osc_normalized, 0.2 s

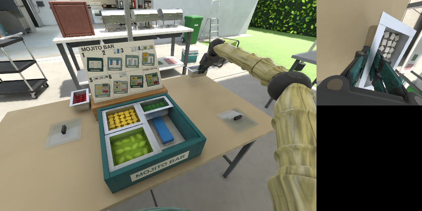R 1057 -485 100, 43 9 -90, 88 18 43, 13. Base. Head -8 39. Camera 136 -13 537, 77 -11 -63, -14 -99 0

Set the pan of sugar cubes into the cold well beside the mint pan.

[-0.186, 0.134, 0.151, 0.000, 0.000, 0.000, 1.00, 0.000, 0.000, 0.000, 0.000, 0.000]
